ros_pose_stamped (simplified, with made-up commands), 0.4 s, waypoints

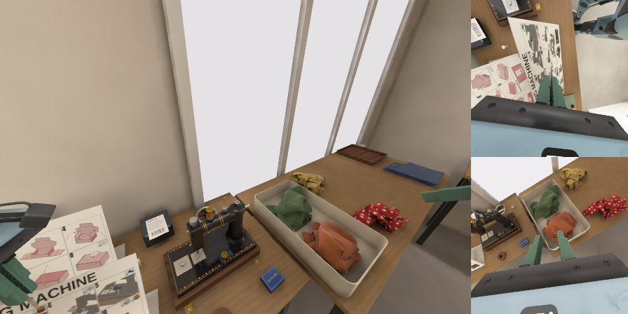R 376 -409 1249, 66 17 -73, 24 -97 -1, 30. L 235 341 1165, -2 -4 -100, -99 -10 2, 4. Base. Camera 117 2 1463, 89 2 -45, 2 -100 0
right_pose: {position: {x: 0.3760, y: -0.4086, z: 1.2490}, orientation: {x: -0.924, y: -0.112, z: -0.362, w: 0.049}}
right_gripper: {position: 0.0296}
left_pose: {position: {x: 0.2353, y: 0.3412, z: 1.1645}, orientation: {x: 0.743, y: -0.670, z: 0.005, w: 0.020}}
left_gripper: {position: 0.0036}
base: {forward: 0.0000, left: 0.0000, turn_left: 0.000}

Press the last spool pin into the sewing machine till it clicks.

right_pose: {position: {x: 0.3757, y: -0.4090, z: 1.2490}, orientation: {x: -0.924, y: -0.112, z: -0.363, w: 0.050}}
left_pose: {position: {x: 0.3195, y: 0.2214, z: 1.1646}, orientation: {x: 0.633, y: -0.774, z: 0.006, w: 0.014}}
left_gripper: {position: 0.0003}
base: {forward: 0.0000, left: -0.0001, turn_left: 0.000}
